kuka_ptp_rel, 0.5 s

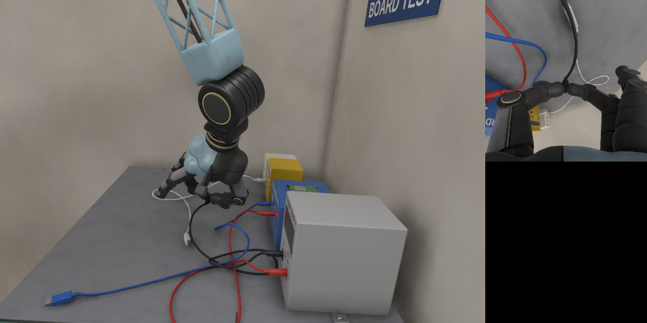R joints 20 63 1 90 -129 -41 -15, 778 -102 68, 17 50 -85, -68 68 27, 3, tips 0 -15 158, 30 95 177, 0 11 161, -30 95 176. Torso joints 682. Camera 413 -744 378, 55 79 -29, 83 -55 7

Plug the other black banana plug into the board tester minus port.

PTP_REL {A1 5.73, A2 -0.14, A3 2.73, A4 2.73, A5 10.70, A6 0.97, A7 5.40}
GRIP(0.0)
